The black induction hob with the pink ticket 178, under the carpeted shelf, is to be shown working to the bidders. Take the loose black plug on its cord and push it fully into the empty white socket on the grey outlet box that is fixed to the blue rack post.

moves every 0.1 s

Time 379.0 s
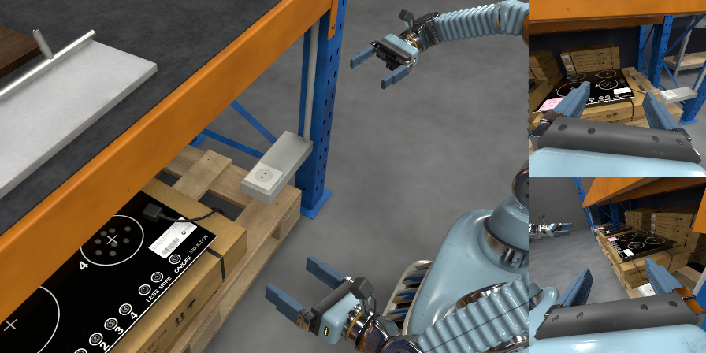C547 R562687515423514438437496577095e652643495 L509687371428511569569525568094e614634345

R501498500 L500499500500500500471
L496502503499499498500
L488508507497497495500
R500499499 L478513514496495491500
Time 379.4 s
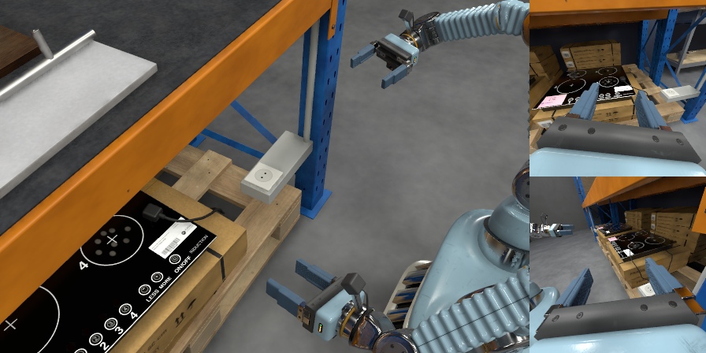C547 R562687515423514438437497577095e652643495 L505690373427516567569523569065e613634345

L471517521495494488500
L467518528494493486500
L465518534493491485500
L463518538494491485500
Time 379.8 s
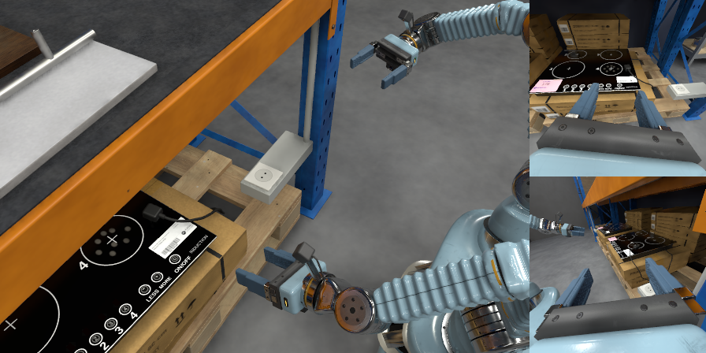C547 R562687515423514438437496577095e652643495 L493697383426533559566517573065e603634343

L463517541495491485500
L464516542496491486500
L464514543497491488500
L466514542498492490500
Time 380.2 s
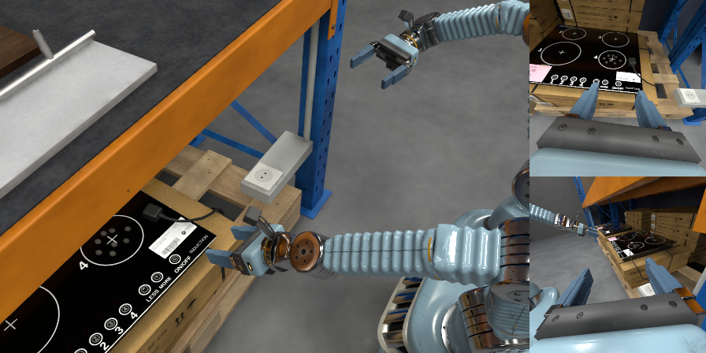C547 R562687515423514438437496578095e652643495 L476705403429552546558508581065e584636343

L466514542499492491500
L467514542499492493500
L466515544500492494500
L467517543500492496500
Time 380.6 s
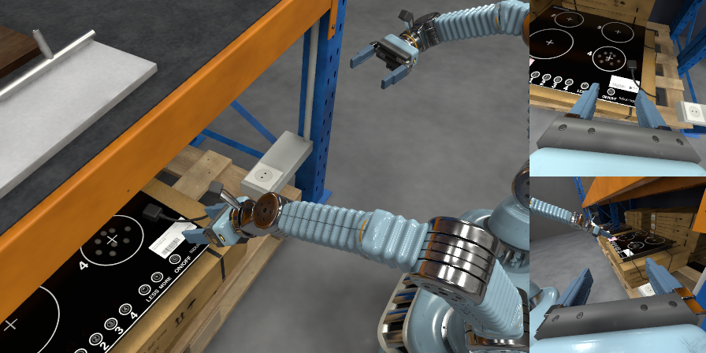C547 R562687515423514438437497578095e652643495 L464711418430560539551503586065e563644349

L467519543500492497500
L467521543501493498500
L468523543501493498500
L471524539501494499500
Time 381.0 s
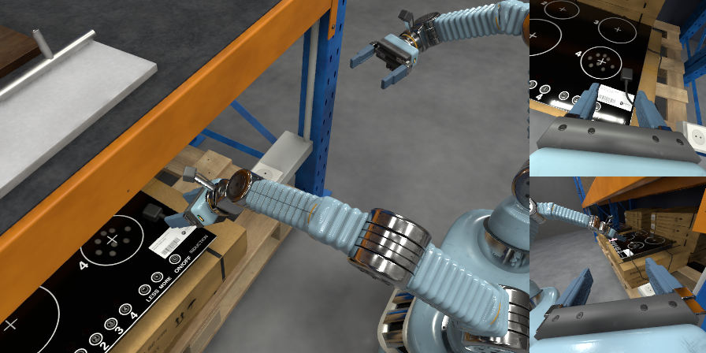C547 R562687515423514438437497578095e652643495 L449722437430563532541500591065e545655362

L475523534501496500500
L480520526501497501500
L485515519
L491509512
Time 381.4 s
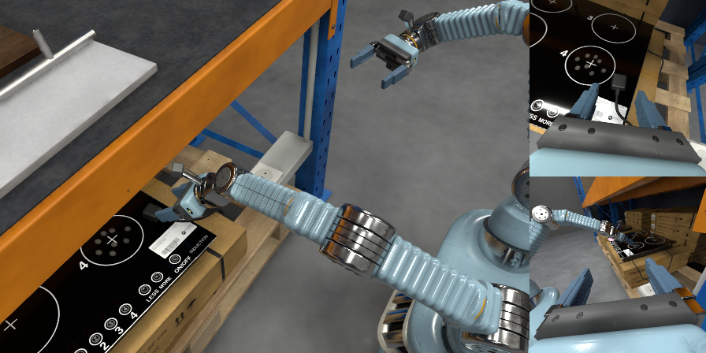C547 R562687515423514438437497577095e652643495 L442730446429563530538500592065e536666373

L496503505
hold
hold
hold
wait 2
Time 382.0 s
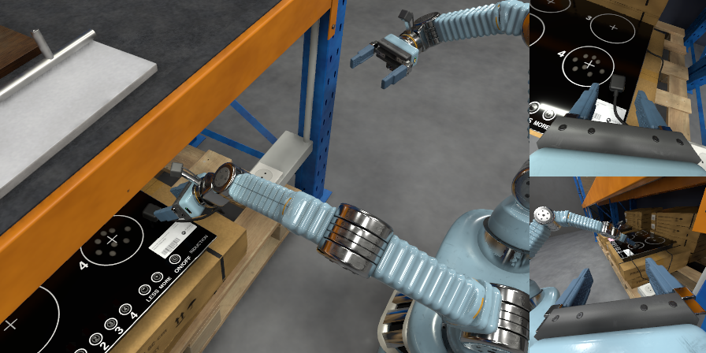C547 R562687515423514438437497577095e652643495 L441731448428563530538500592065e535667375

L501497499
hold
L500497499
hold
